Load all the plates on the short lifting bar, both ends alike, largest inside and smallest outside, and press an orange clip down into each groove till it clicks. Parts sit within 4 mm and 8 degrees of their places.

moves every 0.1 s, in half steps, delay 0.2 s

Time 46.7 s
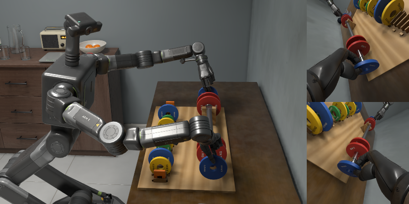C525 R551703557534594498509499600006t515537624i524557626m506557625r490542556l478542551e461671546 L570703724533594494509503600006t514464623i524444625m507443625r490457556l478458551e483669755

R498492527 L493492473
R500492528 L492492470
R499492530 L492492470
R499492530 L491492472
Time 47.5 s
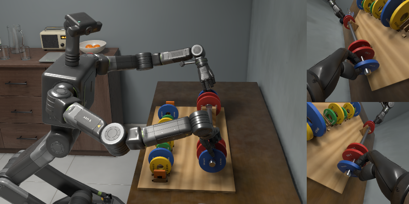C525 R552703569534594499508498600006t515537624i524557626m506557625r490542556l478542551e462673547 L569704713533594493508504600006t514464623i524444625m507443625r490457556l478458551e483672754

Lt508450464m497528481e503496495
hold
L496492500
hold
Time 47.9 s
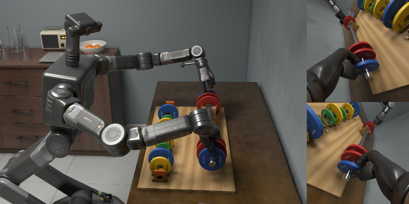C525 R552703571534594500508498600006t515537624i524557626m506557625r490542556l478542551e462673547 L568704711533594493508505600006t514464623i524444625m507443625r490457556l478458551e483671754

hold
hold
R495492501
hold
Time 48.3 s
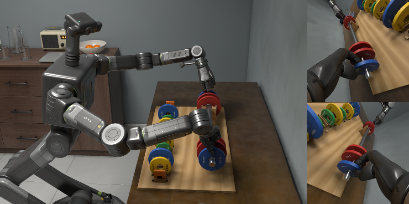C525 R552703571534594500508498600006t515537624i524557626m506557625r490542556l478542551e462673547 L568704711533594493508505600006t514464623i524444625m507443625r490457556l478458551e483671754

hold
R497496498t505542475i494474487m499478487 L496496502t505458476i495520490m498522487
Rt501516494i498491496m500492496 Lt501485494i498507497m499508496
R497492498t500499500i500501500m500501500 L496492502t500501500i500499500m501500500
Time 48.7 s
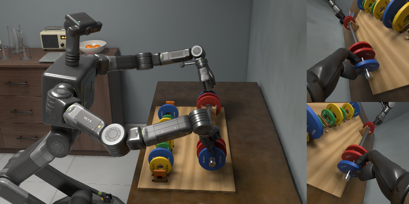C525 R552703571534594500508498600006t515537624i524557626m506557625r490542556l478542551e462673547 L568704711533594493508505600006t514464623i524444625m507443625r490457556l478458551e483671754

R496488500t500499500 L496488502t500501500m501499500
R496474500t500499500i500502500m500502500 L496474502t500501500i500498500m500498500
R495464497t500499500i499502500m500502500 L496464502t500501499m500498499
R498464496502504501500t500495499i499505499m500505499r500499501l500499501 L499464502499496502500t500504500i500495500m500495500r500501501l500501501
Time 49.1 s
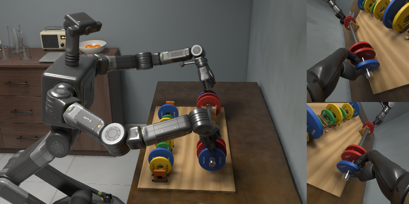C525 R552701570535594500508498600011t515534624i524560626m506559626r490542556l478542551e462672547 L568701711534594493508505600011t515467624i524442625m507441626r490457556l478458551e484670754

R499474497503510502500t500490500i499510499m500510500r500497503l500500503 L501474503496490502500t500510500i500488500m500489500r500500503
R499484497507520504500t500488500i500512499m500513500r500498506l500499504 L500484504494482506500t500511501i500487500m499488500r500501504l501502505
R499490495509528505500i500508500m500508500l501498506e484502484 L499488506491474507500m499492500r500503505l501501504
R497494493511532504500m500503500r500500503e480504479 L499492506491468507500r500502506
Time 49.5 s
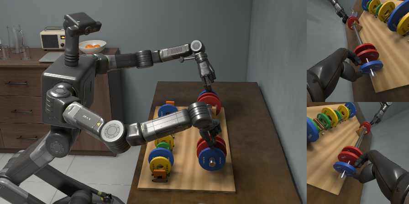C525 R552695570533594500515495599029t515525624i523569625m506569625r490540559l478542554e462670547 L569696712532595493500507600030t515475624i524431625m507431625r490457559l478460553e484668755

R498494492511534504500t500499500r500500502l500500502 L499494509490466508500l500500502
R497498489513536505500r500500502l500500502 L499496509490466508500r500499503
R499500490513536505500r500500502 L501498510490466508500i499500500r500500502l500500502
R499500490513534505500r500500502 L503498511489466507500e486498520
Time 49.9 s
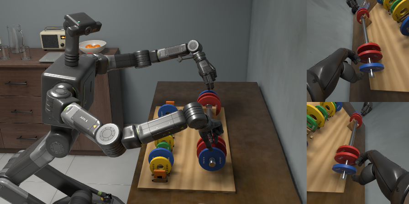C525 R552695568529596500540488591037t515521624i523573625m506572625r490540563l478540558e457672542 L569695714528596494475513596037t514479624i524428625m506428625r490459564l478461556e480670759

R499498490511534504500r500500502l501499501 L502498513489466507500l500500502
R498500487511536504500 L499498513489466507500
R498502487513534505500 L500502512490466508500
R498504487513534505500 L500504512490466508500l501500501
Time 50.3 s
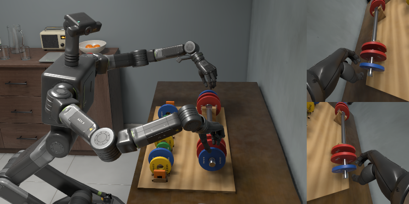C525 R552695566525597501563483576036t515521624i523573625m506572625r490540566l479539560e453674538 L569695716524597492451519585037t514479624i523427625m506428625r490460566l478461559e477670764

R497506489513536505500 L501504510488466509500
R497508489513536505500 L500506512488466509500
R499508490513534505500 L498508511489466507500
R497510489513534505500 L498510511489464507500
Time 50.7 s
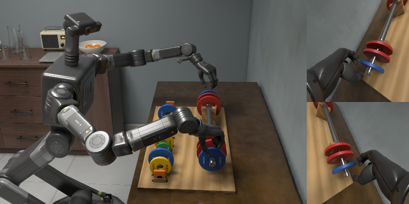C525 R552697563521598505581479555036t515521624i523573625m506572625r490540566l479539560e449675536 L570697718519598490430521568037t514479624i523427625m506428625r490460566l479461559e474671767

R498512492513534505500 L499512509489466507500
R497512493513534505500 L498512508489466507500
R497514493513536505500 L498514508489466510500
R497514493513536505500e490500494 L497514505488466509500
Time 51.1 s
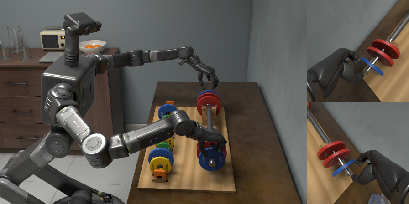C525 R552700562519598510593479530036t515521624i523573625m506572625r490540566l479539560e446677534 L570700720517598486414521546037t514479624i523427625m506428625r490460566l479461559e471671770

R498514496514534504500 L497514505489466507500
R498514496514534504500 L497514505489466507500e495498504
R497514498513534505500 L497514505489466507500
R497514498513534505500 L496512502489466507500
